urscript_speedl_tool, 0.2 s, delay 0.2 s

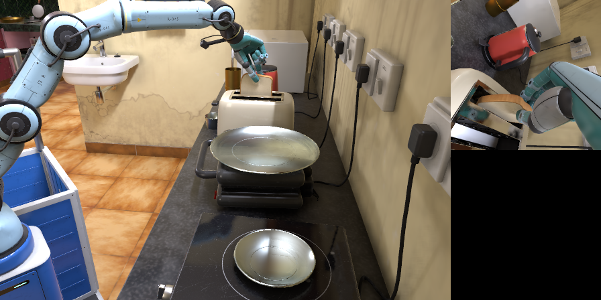R 107 313 1211, 45 88 -15, 32 0 95, 4, tips 18 45 147, 28 66 149, 7 67 148, -12 49 73, -25 48 66. Camera 1362, 0 44 90, 100 0 0

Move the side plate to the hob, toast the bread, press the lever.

speedl(in_tool([0.023, 0.000, 0.038, 0.00, 0.00, 0.00]), a=5)
rq_move(249)
set_thumb([0.000, 0.000, 0.000])
set_index([0.000, 0.000, 0.000])
set_middle([0.000, 0.000, 0.000])
set_ring([0.000, 0.000, 0.000])
set_little([0.000, 0.000, 0.000])
